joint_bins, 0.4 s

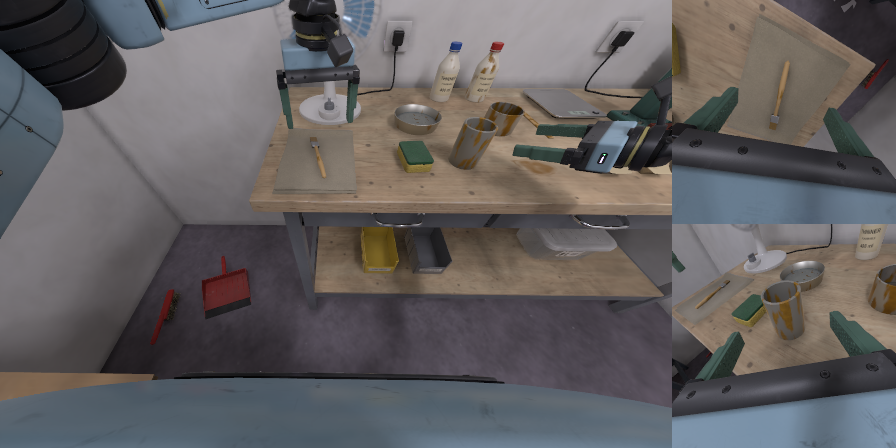R joints 16 57 6 96 -76 57 -44, 521 -395 109, 71 63 -32, 67 -75 0, 110. L joints 106 8 -96 61 103 -94 66, 541 37 141, 5 1 -100, -21 98 0, 110. Torso joints 228. Camera 97 1 354, 63 1 -78, 1 -100 0

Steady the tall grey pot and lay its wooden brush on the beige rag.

done
